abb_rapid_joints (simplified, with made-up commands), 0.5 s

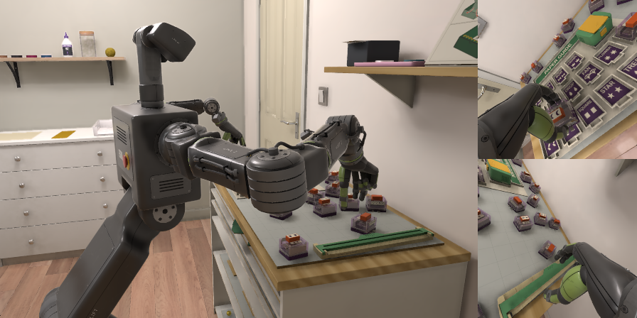R joints 104 89 -96 119 87 -61 12, 421 -356 1002, 0 -1 -100, 94 35 0, 66, tips 15 6 125, 24 87 125, 6 88 125, -10 40 66, -21 39 59. L joints 88 80 -84 101 85 -63 -1, 475 416 967, -6 13 -99, -93 36 10, 47, tips 15 -16 125, 24 -78 126, 7 -78 126, -10 -43 56, -22 -42 51. Torso joints 395. Base. Camera -258 -1013 1339, 46 85 -24, 88 -48 -1
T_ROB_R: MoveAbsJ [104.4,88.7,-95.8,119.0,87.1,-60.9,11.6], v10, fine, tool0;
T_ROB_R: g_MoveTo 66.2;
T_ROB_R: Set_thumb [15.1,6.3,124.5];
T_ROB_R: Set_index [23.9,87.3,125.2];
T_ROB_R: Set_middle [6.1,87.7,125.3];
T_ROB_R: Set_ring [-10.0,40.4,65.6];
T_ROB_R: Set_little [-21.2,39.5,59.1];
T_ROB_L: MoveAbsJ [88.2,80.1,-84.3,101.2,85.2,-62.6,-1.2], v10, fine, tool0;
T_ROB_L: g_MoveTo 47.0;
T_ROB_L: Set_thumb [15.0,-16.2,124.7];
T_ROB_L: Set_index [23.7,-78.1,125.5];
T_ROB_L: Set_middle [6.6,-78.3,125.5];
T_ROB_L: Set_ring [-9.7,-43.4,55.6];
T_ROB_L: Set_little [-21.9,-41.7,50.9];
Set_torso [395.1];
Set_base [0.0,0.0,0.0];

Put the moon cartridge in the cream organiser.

T_ROB_R: g_MoveTo 66.4;
T_ROB_R: Set_thumb [15.2,6.4,124.6];
T_ROB_R: Set_index [23.8,87.1,125.2];
T_ROB_R: Set_middle [6.1,88.3,125.4];
T_ROB_R: Set_ring [-10.1,40.3,65.6];
T_ROB_R: Set_little [-21.0,39.8,58.6];
T_ROB_L: MoveAbsJ [83.6,81.6,-85.9,96.8,82.3,-57.2,-0.3], v150, fine, tool0;
T_ROB_L: g_MoveTo 31.9;
T_ROB_L: Set_thumb [15.9,-33.3,121.7];
T_ROB_L: Set_index [22.9,-70.0,124.5];
T_ROB_L: Set_middle [6.4,-69.2,123.5];
T_ROB_L: Set_ring [-9.8,-43.7,55.4];
T_ROB_L: Set_little [-21.3,-41.0,51.2];
Set_base [-0.2,0.0,0.0];
